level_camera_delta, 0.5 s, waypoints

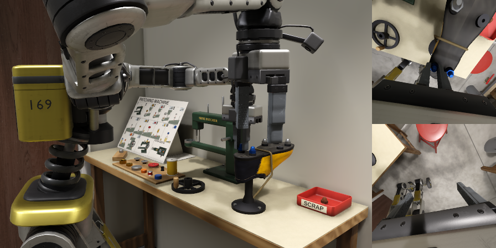R 113 99 536, 0 100 0, 23 0 -97, 110. L 162 235 979, 0 100 0, 74 0 -68, 17. Base. Camera 426, 0 17 99, 100 1 0

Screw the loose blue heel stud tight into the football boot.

R500500500 L500500500500622500483 B500500500
